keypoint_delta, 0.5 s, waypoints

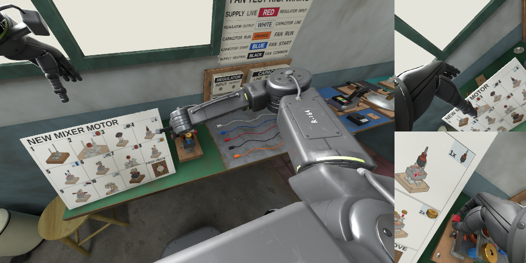R -107 457 379, -16 99 -4, -25 0 97, 5, tips 13 26 104, 13 51 106, 5 37 56, -8 35 50, -18 34 45. L -305 166 291, 0 100 0, 31 0 -95, 81, tips 13 10 103, 18 -89 104, 3 -90 105, -11 -90 102, -24 -88 86. Base. Camera 1385, 0 75 66, 100 0 0

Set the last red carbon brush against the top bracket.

R504500500499500505501500495t501509497i501490497m500500499r500501498l500500500 B500500500
